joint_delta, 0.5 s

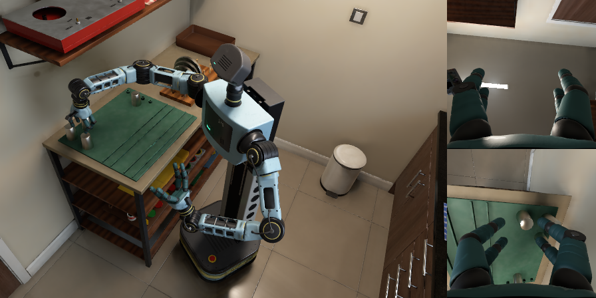R joints 85 59 -78 74 -104 92 -112, 562 -437 1042, 11 -14 -98, 58 -80 18, 50, tips 19 -33 131, 19 33 131, -19 33 131, -19 -32 131. L joints 16 51 -49 112 37 69 -71, 411 133 1190, 23 -45 86, 90 43 -2, 112, tips 19 66 131, 19 -66 131, -19 -66 131, -19 66 131. Torso joints 748. Base. Camera 734 817 2128, -44 -54 -72, -83 55 10

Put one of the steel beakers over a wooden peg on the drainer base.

R428463504275572451371501t500500500i500500500m500500500r500500500 L500500500500500501500500t500500500i500500500m500500500r500500500 B500500500
